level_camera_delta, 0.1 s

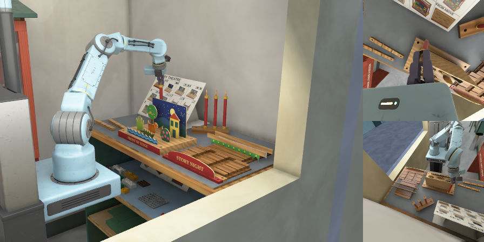R -97 338 1857, 9 91 40, 98 -1 -20, 5. Camera 603, 0 28 96, 100 -1 0

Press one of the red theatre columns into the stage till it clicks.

R467503506500494500495
